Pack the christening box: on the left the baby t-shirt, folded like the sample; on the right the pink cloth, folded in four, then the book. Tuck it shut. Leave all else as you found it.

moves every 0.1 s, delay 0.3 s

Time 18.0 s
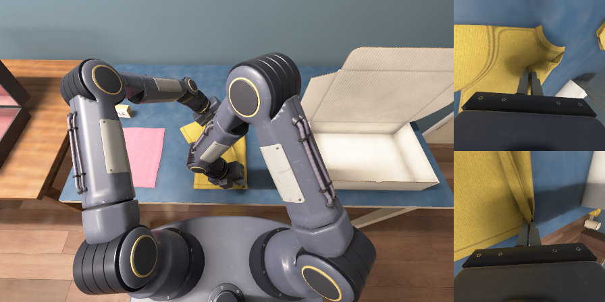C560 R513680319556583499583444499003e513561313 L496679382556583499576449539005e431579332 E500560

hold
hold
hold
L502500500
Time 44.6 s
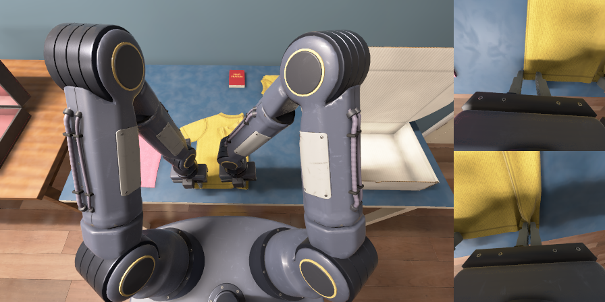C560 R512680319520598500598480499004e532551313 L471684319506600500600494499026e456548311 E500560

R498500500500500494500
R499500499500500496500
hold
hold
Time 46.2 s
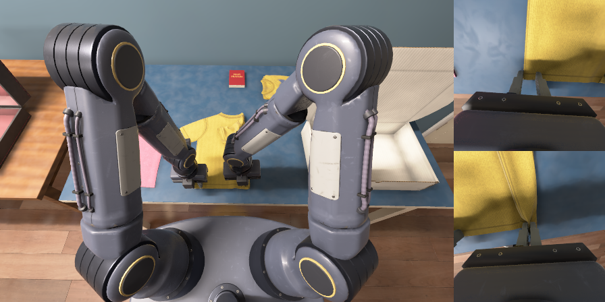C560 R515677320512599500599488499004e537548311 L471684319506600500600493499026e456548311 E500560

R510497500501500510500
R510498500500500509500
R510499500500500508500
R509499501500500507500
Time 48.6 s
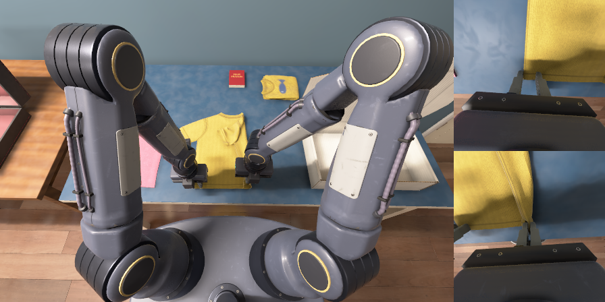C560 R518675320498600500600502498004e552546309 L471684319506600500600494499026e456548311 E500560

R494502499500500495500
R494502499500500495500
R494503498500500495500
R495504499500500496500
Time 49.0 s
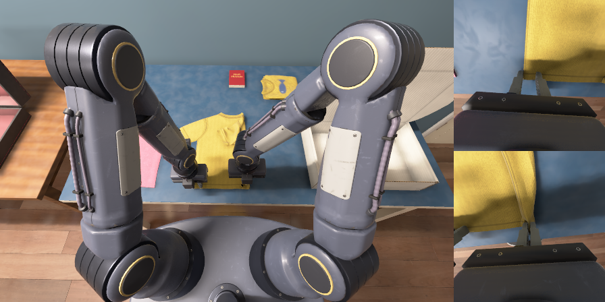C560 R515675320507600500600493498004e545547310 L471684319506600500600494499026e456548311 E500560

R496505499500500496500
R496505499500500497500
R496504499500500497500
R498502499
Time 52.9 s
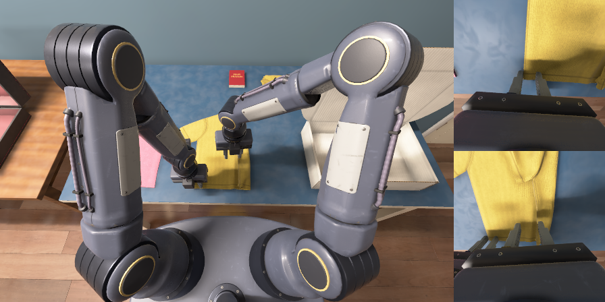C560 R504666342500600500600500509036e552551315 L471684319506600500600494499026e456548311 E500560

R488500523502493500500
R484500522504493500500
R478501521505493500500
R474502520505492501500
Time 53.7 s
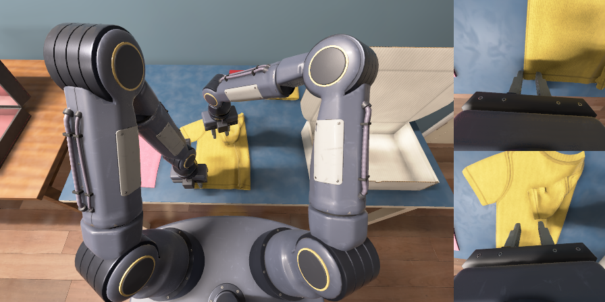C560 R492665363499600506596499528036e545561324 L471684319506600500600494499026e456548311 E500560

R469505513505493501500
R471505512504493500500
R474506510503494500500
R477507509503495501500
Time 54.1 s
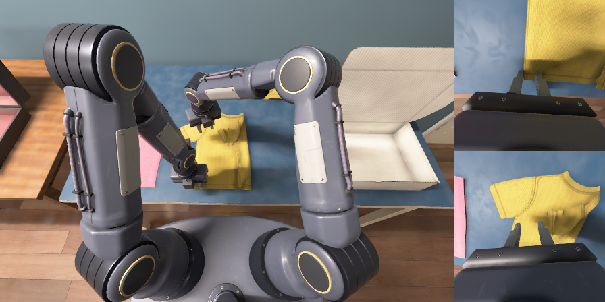C560 R477667371498599512592497538036e534568327 L471684319506600500600494499026e456548311 E500560

R480510508e485519505
R482513507e485521505
R483516505e484522504
R486516503e485519502
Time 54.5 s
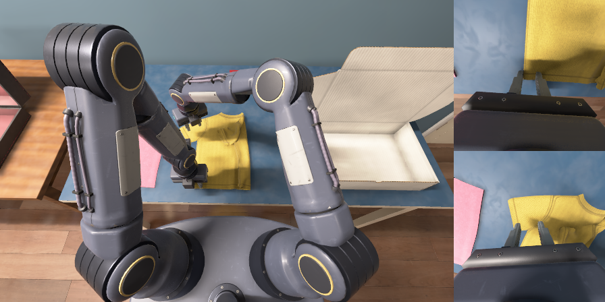C560 R465670376497599517588495547036e525575328 L471684319506600500600494499026e456548311 E500560

R488515503e487519502
R490512503501500500500
R494508501
hold
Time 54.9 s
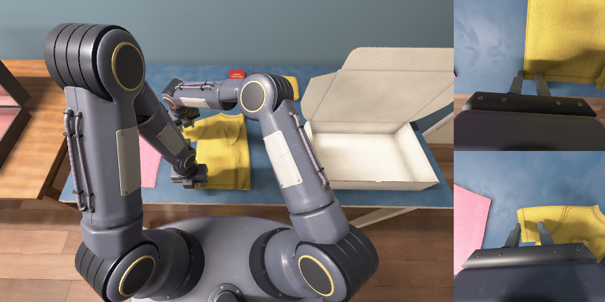C560 R458677378496599517588495547036e518584329 L471684319507600500600493499026e457548311 E500560

hold
hold
hold
hold
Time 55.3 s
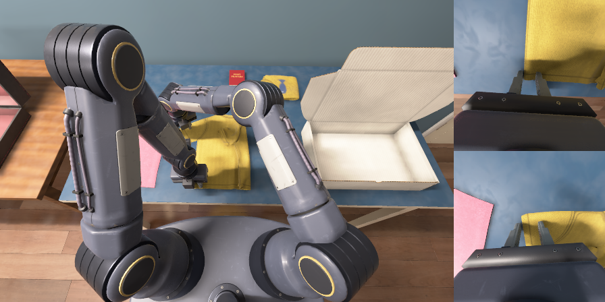C560 R455681379496598518588495547036e515588330 L471684319507600500600493499026e457548311 E500560

R500500499
R500503499
R500505500
R501506500
R501507499
R500506499
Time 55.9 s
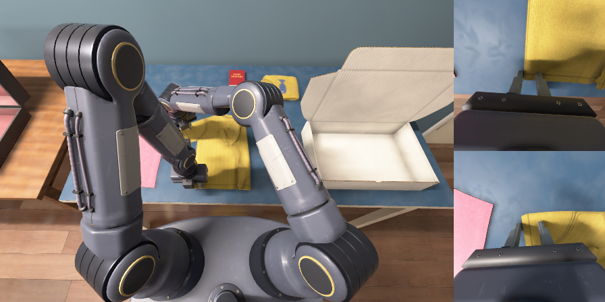C560 R455682379496598518588495547036e515588330 L471684319507600500600493499026e456548311 E500560

R500506500
R500505499
R500504499
R500503499
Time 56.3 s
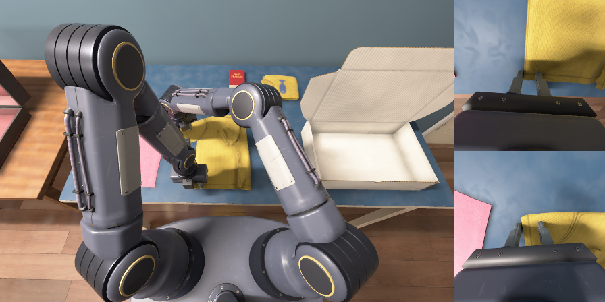C560 R455684380496598518588495547036e515589330 L471684320507600500600493499026e456548312 E500560

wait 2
R501502499500500500494 L501501499500500500497
R503502500 L502502499
R504502501500500500488 L503501499500500500504
hold
R503502500500500500494 L502502499500500500504
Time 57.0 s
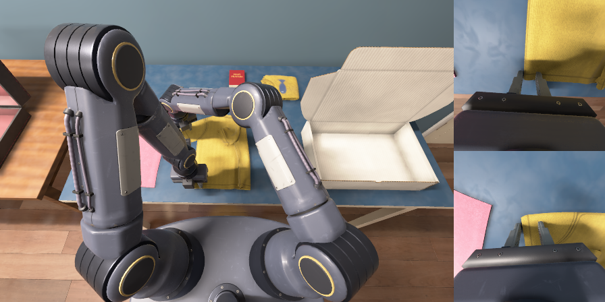C560 R455683380496598517588496547036e515589330 L471684319507600500600493499026e457548311 E500560

L502502499500500500505
R503503499500500500494 L502501499500500500505
R503503500
R502503499500500500496 L501502499500500501496
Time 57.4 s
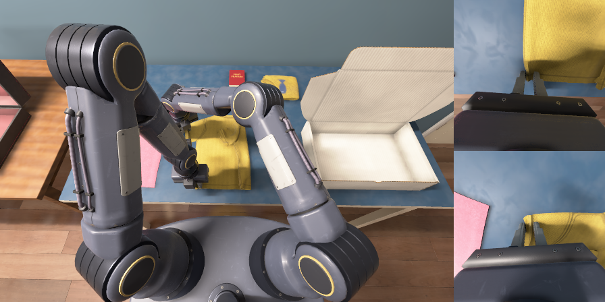C560 R456683380496598517588495547018e516589330 L472684319507600500600493499015e457548311 E500560

hold
R501503498500500500497 L500502499500500500497
hold
hold
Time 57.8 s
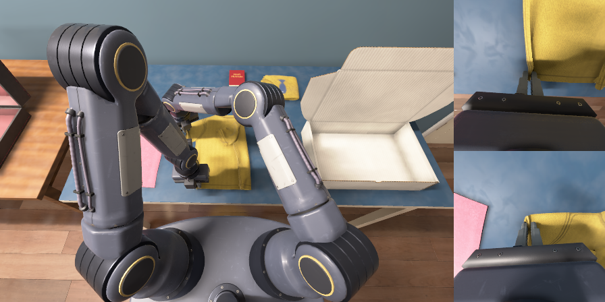C560 R457683381496598518588495547007e516589331 L472684319507600500600493499006e457548311 E500560

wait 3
L500501499
hold
hold
L500502499
hold
hold
R501503498499501500500
R501499498499502501500 L501501499500500502500
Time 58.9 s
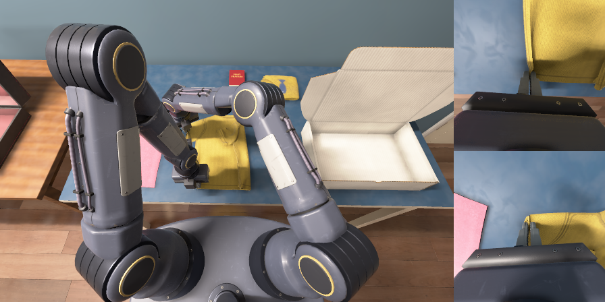C560 R457683381496598518588495547004e516589330 L472684319507600500600493499002e457548311 E500560

R502495498498503502500 L501499499
R504491499498504503500 L502498499500500503500
R505488499497505503500 L502497499500500503500
R506486499497506503500 L503495499500501503500
R507486499497506504500 L503495500500500503500
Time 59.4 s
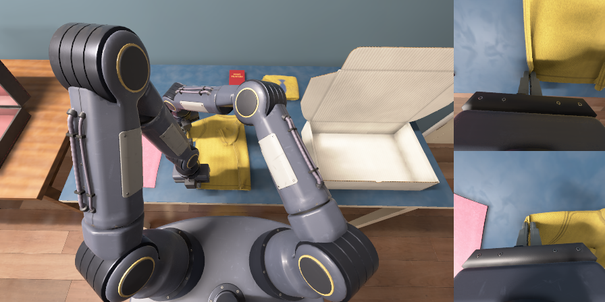C560 R457682380495599516590497544004e517588330 L473683319505600499600495499002e459548310 E500560

R510486499497507504500 L504495500501500504500
R512485499497507504500 L505494499501500504500
R513485498497507504500 L506494498500500504500
R516485499496507505500 L506494499500500504500
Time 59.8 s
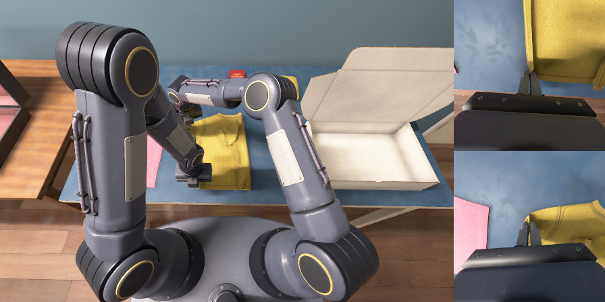C560 R460677380491599513593504536004e522584331 L474681319500600499600500499002e463546308 E500560

R518485499496508505500 L507494499500500505500
R520487499496508504500 L508495499500500505500
R521488498496508505500 L508495499500500505500
R523489499496508505500 L509495499500500504500
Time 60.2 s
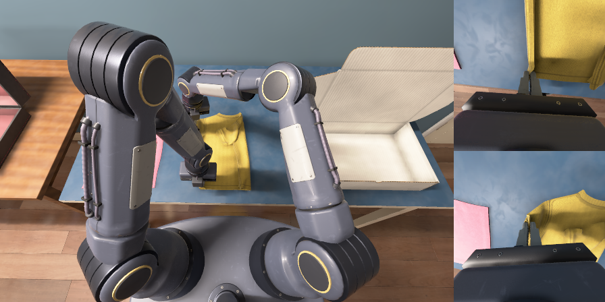C560 R466670380485599509596512525004e530579331 L476679319494600500600506499002e468545303 E500560

R525491499496508505500 L510496499500500504500
R524493498496508505500 L509497499500501505500
R525495499496509505500 L509497499501500505500
R525497498496509505500 L509498499501500505500
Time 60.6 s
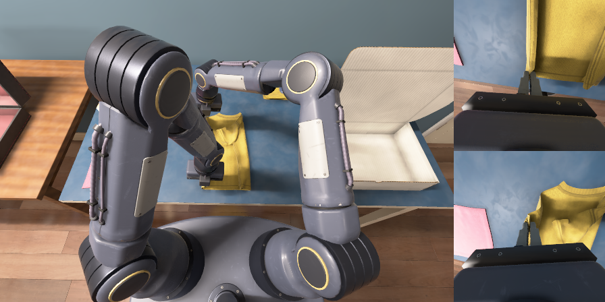C560 R476665380479598505597520512004e540574331 L480677319488599500599512499002e475544299 E500560

R525500498496509505500e528501500 L509499499500500505500
R523502499496508505500 L509499499500500504500
R522505499496508505500 L508500499500500504500
R519505499496508505500 L507501499500500504500
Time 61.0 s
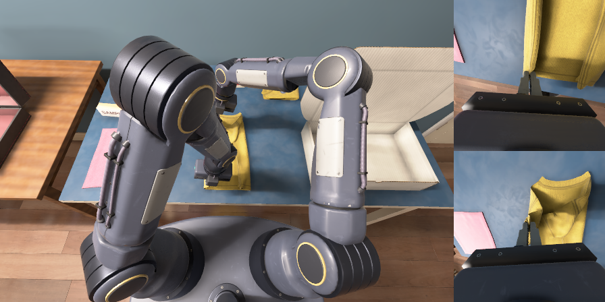C560 R487664380472596503596528498004e552571330 L484676319480598501598520498002e482545296 E500560

R517507498496508504500 L507502499500500504500
R516508498496507504500 L506502499500500504500
R514510498497507504500 L505502499500500504500
R512510499497507504500 L504503499500500504500
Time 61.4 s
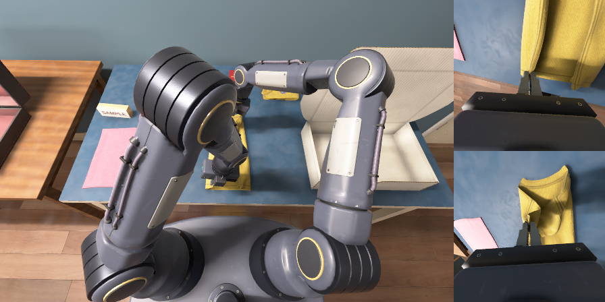C560 R496666380465594501592535484004e563572330 L487677319474596500596526499002e487547294 E500560

R509510499497506504500 L503503499501501504500
R507511499497506504500 L502503499501501503500
R505510499497506504500 L502502499500500503500
R504509499498505503500 L501502500500500503500
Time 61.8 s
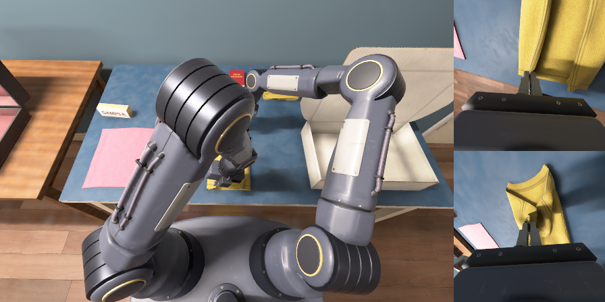C560 R502671379459591500588539473004e569575329 L489678319468595500595532499002e492550293 E500560

R503509499498505502500 L500503500500500502500
R502508499498504502500 L500503499500500502500
hold
R500500499500501500500
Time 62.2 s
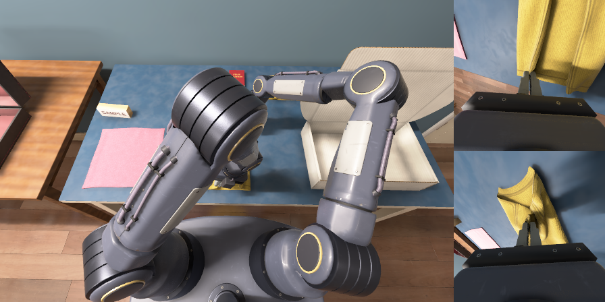C560 R504675379455589500583542464004e573579330 L490679319463593501593537498002e496552292 E500560

R499499499
hold
hold
hold
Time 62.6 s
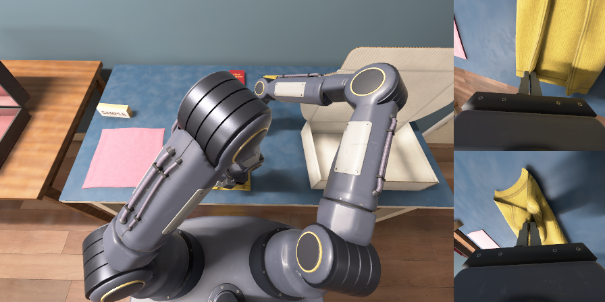C560 R505677379453588500581543461004e574580330 L491680319462593501593538498002e498553292 E500560

L498500499
R498499499
hold
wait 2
L500498500
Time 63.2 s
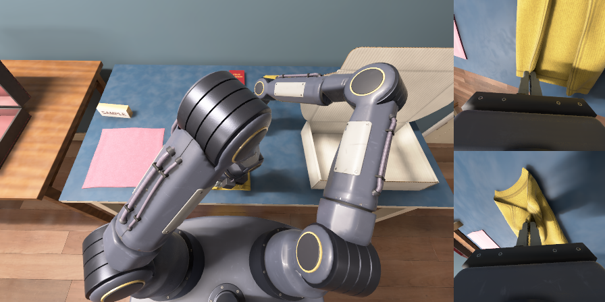C560 R504677379453589500581543461004e574580330 L490680319462593501593538498002e498553292 E500560

R499499500 L501497500
R498498500 L502497499500499500500
L503498499
R498498499501500501500 L503498499
R498498500 L503499499
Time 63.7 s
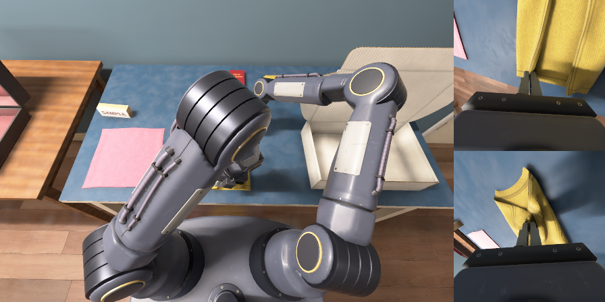C560 R504677379453589500581543461004e574580330 L490679319462593501593538498002e498553292 E500560

R498498500 L504500499
L504500499
R498498499 L503500499
L502501499
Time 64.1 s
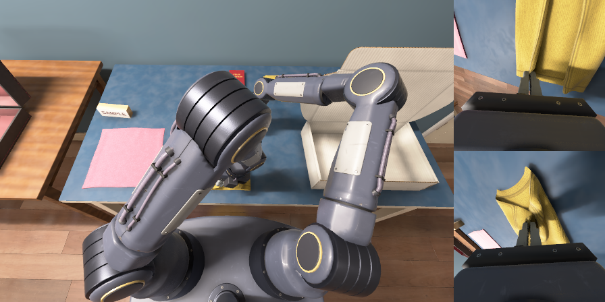C560 R504676379453588501581544461004e574580330 L492679319462593500593538499002e498553291 E500560

hold
hold
hold
R500498499500500496500 L501499499501500496500
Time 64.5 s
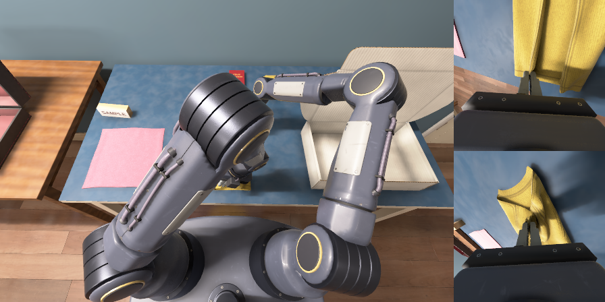C560 R503676379453588501581544461004e574580330 L494679319462593500593538499002e499554291 E500560

R501498499500500492514 L502499498501500492515
R502498498500500489500 L502499498500500490500
R503499498500500488526 L502499499500500490500
R504499498500500488500 L502499500500500490500
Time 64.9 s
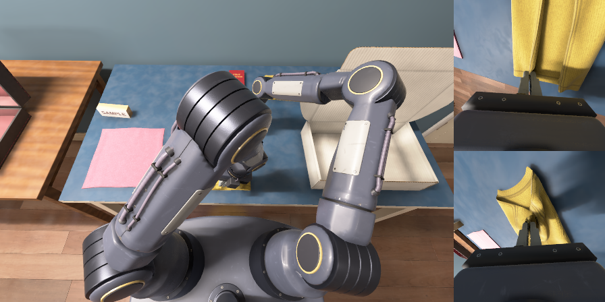C560 R503676379456590501583541461004e572579330 L494679319466594501594534499002e498553291 E500560

R505499497500500489500 L503500499500500491500
R505499497500499491500 L504500499500500494500
R505499496500499494500 L504499500500500496500
R507499497500499495500 L504498499500500496500
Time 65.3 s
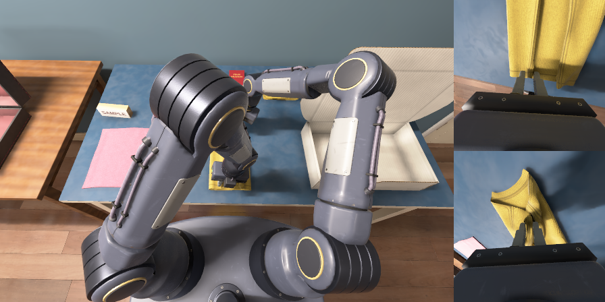C560 R505676379472596501588526461022e563573330 L496679319480598501598520499017e491549294 E500560

R508499496500498494500 L504498499500500495500
R509499495500498493500 L504498499500500495500
R510498494500498492500e495496498 L504497499500500495500
R512496494501495492500 L503495499500500495500
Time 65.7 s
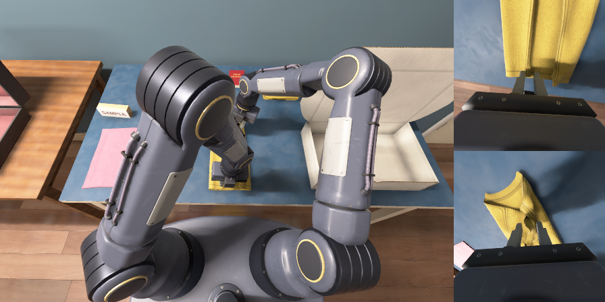C560 R508675378481598500591517463030e559571329 L498679319487599501599513499017e487548296 E500560

R514494494501492493500 L502493499500500495508
R515491493500491493500 L501490499500500495500
R514489492500491493500 L499489499500501495500
R512487491501490496500 L497488499500504495500
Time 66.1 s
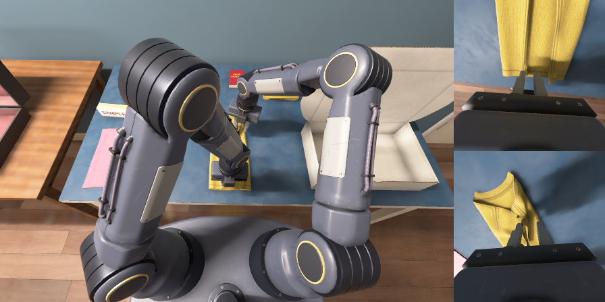C560 R513674376493600500595507469030e557568328 L499677319495600501600505499017e482546297 E500560

R511485489500489499500 L495488499500507496500
R510482488500489500500 L492488499500509497500
R508482488500490500500 L490489499500508497500
R507483489500492500500 L489490499500507497500
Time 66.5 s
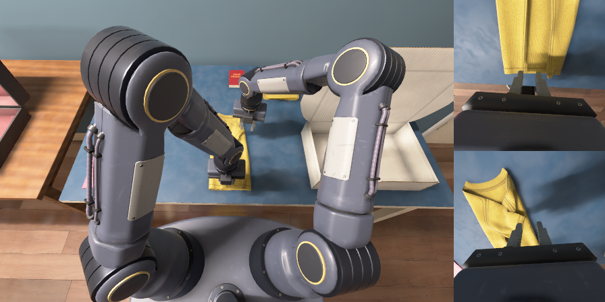C560 R519669372500600500599500483030e558563325 L499672319502600501600498495025e475543297 E500560

R505485490500494500500 L490491500501506498500
R502491494 L494494499
hold
R500499499
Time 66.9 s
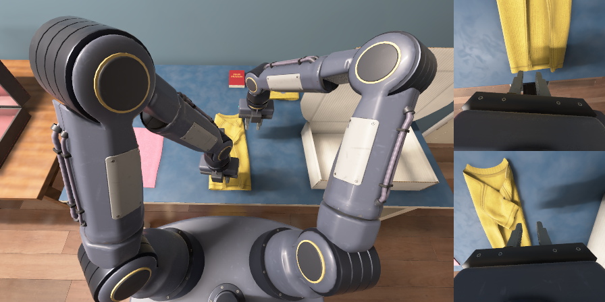C560 R523662368500600501600500497030e563557319 L494668319507600500598493483025e464539297 E500560

hold
hold
hold
R500500494500496500504 L498500499500503500508
R500500489501493500500 L496500499501506499500
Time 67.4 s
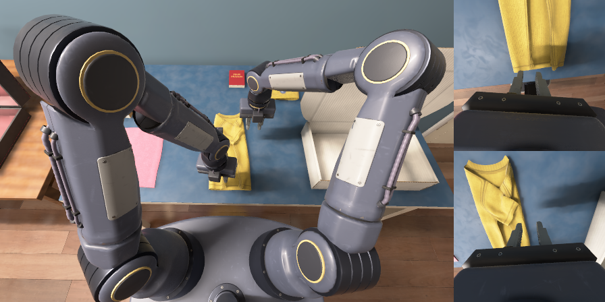C560 R523661367500600500600500498030e564556318 L494667319507600501598493481025e462539296 E500560

R500499486501491501500 L494499499501508499500
R499499485502490501500 L494499498502509499500
R500500484502489501500 L494500499502510499500
R499500482502488501500 L494500499502511499500
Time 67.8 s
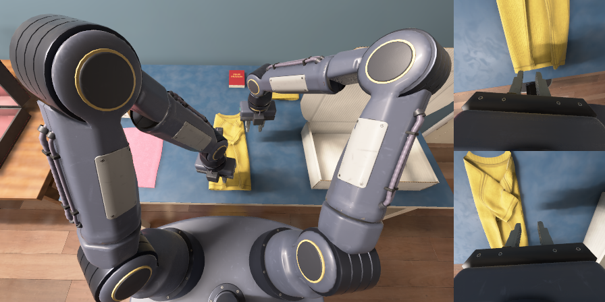C560 R523661364499600501600501505034e565555317 L493667319508600501597493476025e461539297 E500560

R500500482501488502500 L494500499502511499500
R500500481502487502500 L494500498502512499500
R500501480502486502500 L495500499503513499500
R499502481502486501500 L495500499503513499500
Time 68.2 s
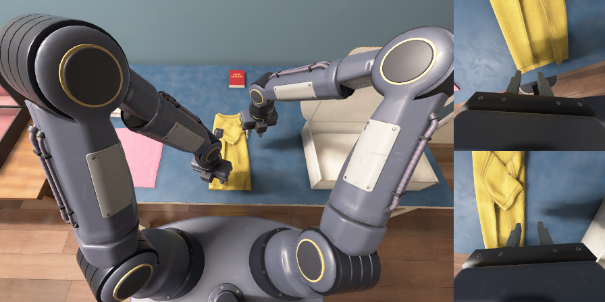C560 R523661357497600503597502523034e567552313 L490667319509600502592492461033e457538297 E500560

R499502480502485501500 L495500499503514499500
R500502480502485502500 L495500499503514499500
R500502480502485502500 L496500498503514499500
R500503480502484502500e510500495 L496501499503514499500
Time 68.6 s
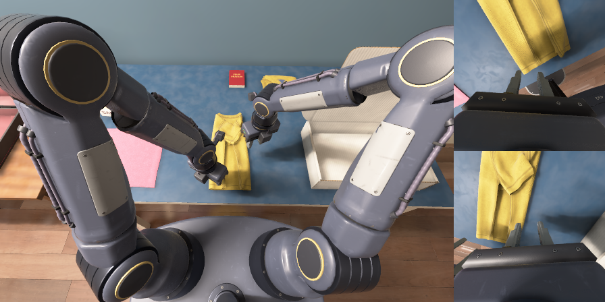C560 R523662349494600505590503543034e570550310 L488667318512599504582493443033e454538298 E500560

R499503481502484502500e510501496 L497501499502514499500
R500504482502484502500 L497501499502515499500
R500504482503484502500 L498500499503515499500
R499504482503483502500 L498501499503515499500
